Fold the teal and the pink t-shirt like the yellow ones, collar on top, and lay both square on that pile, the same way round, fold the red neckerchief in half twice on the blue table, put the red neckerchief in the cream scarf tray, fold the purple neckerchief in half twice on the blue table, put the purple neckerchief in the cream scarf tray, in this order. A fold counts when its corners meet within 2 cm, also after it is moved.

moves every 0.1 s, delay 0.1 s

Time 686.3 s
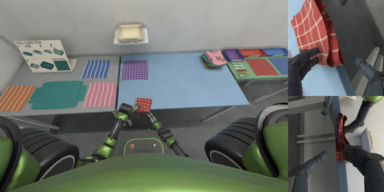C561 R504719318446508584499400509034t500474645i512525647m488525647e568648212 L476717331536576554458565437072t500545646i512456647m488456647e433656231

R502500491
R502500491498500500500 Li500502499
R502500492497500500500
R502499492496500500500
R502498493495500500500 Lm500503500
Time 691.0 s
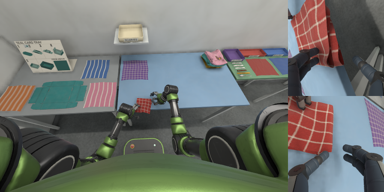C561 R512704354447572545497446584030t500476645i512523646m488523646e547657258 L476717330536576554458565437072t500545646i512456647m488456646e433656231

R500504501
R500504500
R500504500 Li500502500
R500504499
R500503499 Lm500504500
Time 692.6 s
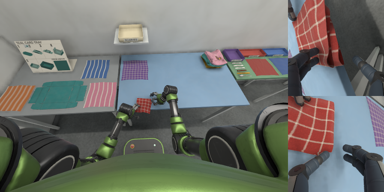C561 R512707355447572545497446584029t500477645i512523646m488523646e547657259 L476717331536576554458565437072t500545646i512456646m488456647e433656231

R501501503
R501501503
R501502503
R500502503 Li500502501
R500502503
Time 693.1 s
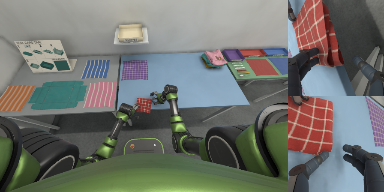C561 R512707356447572545497446584030t500476646i512523646m488523646e547656260 L476717331536576554458565437072t500545646i512456646m488456647e433656231

R500502503t500495501
R501502503 Li500503500
R501502503
R501502503
R501502503
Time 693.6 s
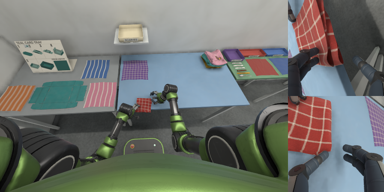C561 R512706357447572545497446584030t500476646i512523646m488523646e547656261 L476717331536576554458565437072t500545646i512456647m488456647e433656231

hold
Rt500496500
R500502501
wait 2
Rt500497501
Li500503499
hold
Rt500498501
R500502501 Li500503500
R500502502
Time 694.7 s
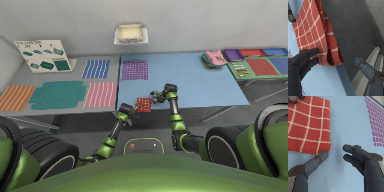C561 R513706358447572545497446584031t500475645i512523646m488523646e547656262 L476717331536576554458565437072t500545646i512456646m488456647e433656231

hold
R500501502
R500501502
R500501502
R500501502t500498501
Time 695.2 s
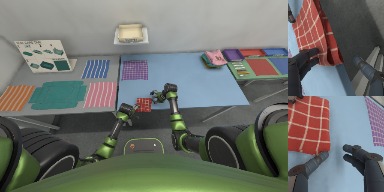C561 R512706359447572545497446584031t500475645i512523646m488523646e547656263 L476717331536576554458565437072t500545646i512456646m488456647e433656231

R500500502
R500498501
R501496501 Li500503501
R500494500t500499501
R500493500 Lm500504500
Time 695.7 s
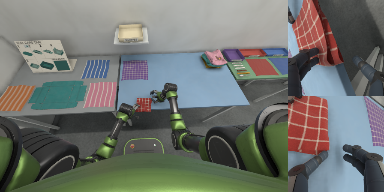C561 R512706360447572545497446584032t500474646i512523646m488523646e547656263 L476717331536576554458565437072t500545646i512456646m488456647e433656231

R500492499t500502499
R500492496
R500491494 Lm500504500
R500491490 Li500503500
R500492488
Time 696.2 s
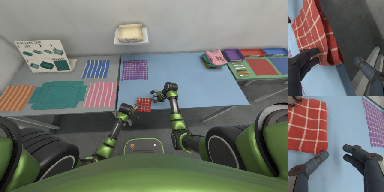C561 R513703359447572545497445584030t500476645i512523646m488523646e547656263 L476717330536576554458565437072t500545646i512456647m488456646e433656231

R501494487501500501500
R501495487502500501500
R501497486503500500500
R501497486503500500500
R502498486503500500500
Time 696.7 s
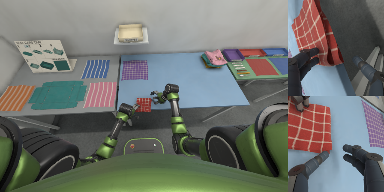C561 R513701354447571546497444583030t500476645i512523646m488523646e547657257 L476717330536576554458565437071t500545646i512456647m488456646e433656231

R502498487503500500500
R502499490
hold
R500500497501500500500
R500500499
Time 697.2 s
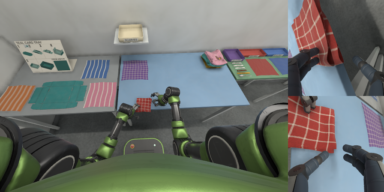C561 R513700350447570548497441581030t500476645i512523646m488523646e548657252 L476717331536576554458565437071t500545646i512456647m488456646e433656231

hold
Lm500503500
Li500502499
R499501503
R498502508499500500500
R497504511498500500500
R497504513
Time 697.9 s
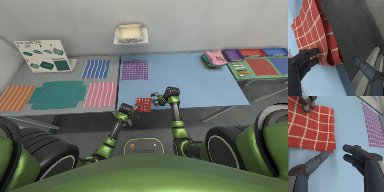C561 R513701351447570548497442581030t500476645i512523646m488523646e548657252 L476717331536576554458565437072t500545646i512456646m488456646e433656231

R497505513498500500500 Li500503501
R498505512498500500500
R498505511498500500500 Lm500504501
R498505509498500500500
R499505506498500500500
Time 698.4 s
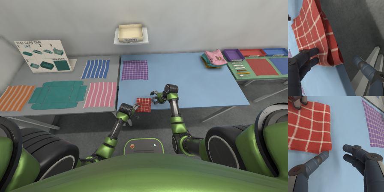C561 R512703356447571546497444583030t500476645i512523646m488523646e547657259 L476717330536576554458565437072t500545646i512456647m488456646e433656231

R499505504
R500505501
R500505501
R500505500
R500505500
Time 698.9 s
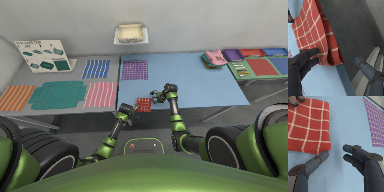C561 R512705358447572545497445584030t500476645i512523646m488523646e547656261 L476717330536576554458565437072t500545646i512456647m488456647e433656231

R500504499 Lm500504500
R500503499
R500502500
R500501501
R500501502
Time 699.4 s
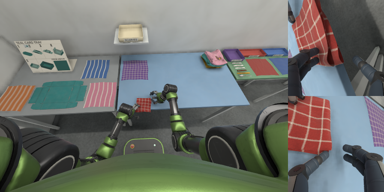C561 R512707358447572545497445584029t500477645i512523646m488523646e547656261 L476717330536576555458565437072t500545646i512456647m488456647e433656231

R500501503
R500501503
R500500503t500498501
R500500503
R500500503 Li500502500
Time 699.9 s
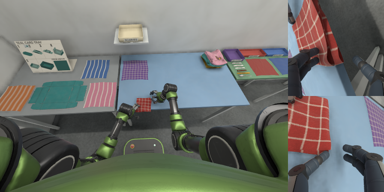C561 R512707359447572545497445584029t500477645i512523646m488523646e547656263 L476717331536576554458565437072t500545646i512456647m488456647e433656231

R500501503t500498501
R500501503
R500501503
R500501503t500497501
R500501503 Li500503500
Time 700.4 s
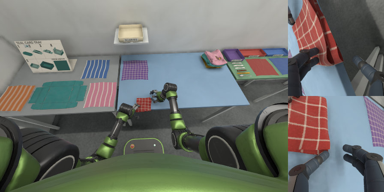C561 R512707360447572545497445584029t500477645i512523646m488523646e547656264 L476717331536576554458565437072t500545646i512456647m488456647e433656231

R500501503
hold
Rt500497501
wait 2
R500501501
R500501502t500496500
